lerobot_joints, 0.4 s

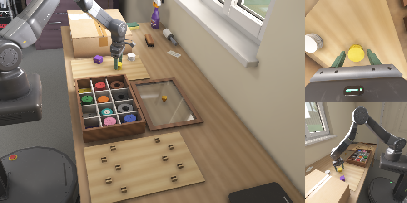R joints -35 64 69 0 47 65, 588 286 36, 0 0 -100, -51 -86 0, 68. Torso joints 481. Base. Camera 290 -1059 853, 29 73 -62, 95 -31 8
{"j1.pos": -34.7, "j2.pos": 64.3, "j3.pos": 68.6, "j4.pos": 0.0, "j5.pos": 47.3, "j6.pos": 65.4, "grip.pos": 62, "t1.pos": 480.8, "forward.pos": 0.0, "left.pos": 0.0, "turn_left.pos": 0.0}

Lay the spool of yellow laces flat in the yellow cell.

{"j1.pos": -34.7, "j2.pos": 64.9, "j3.pos": 68.6, "j4.pos": 0.0, "j5.pos": 46.5, "j6.pos": 65.3, "grip.pos": 40, "t1.pos": 480.8, "forward.pos": -0.2, "left.pos": -0.2, "turn_left.pos": 0.0}
